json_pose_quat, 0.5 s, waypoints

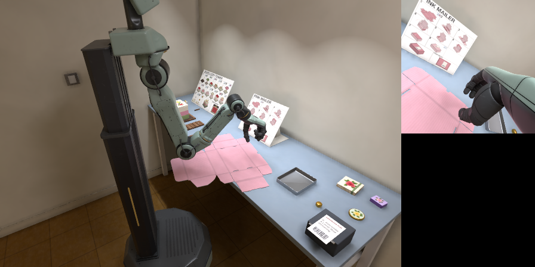R 543 0 151, -1 -2 -100, 98 20 -1, 38, tips 20 27 149, 31 84 150, 8 85 150, -13 49 80. Base. Camera 137 -1033 824, 10 86 -50, 99 -15 -5
{"arm": {"position": [0.543, 0.000, 0.151], "rotation": [0.001, 0.633, 0.774, -0.009], "gripper": 0.038, "thumb": [0.020, 0.027, 0.149], "index": [0.031, 0.084, 0.150], "middle": [0.008, 0.085, 0.150], "ring": [-0.013, 0.049, 0.080]}, "base": [0.000, 0.000, 0.000]}

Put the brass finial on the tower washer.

{"arm": {"position": [0.624, -0.175, 0.109], "rotation": [0.003, 0.754, 0.657, -0.006], "index": [0.030, 0.084, 0.150], "ring": [-0.013, 0.048, 0.080]}}
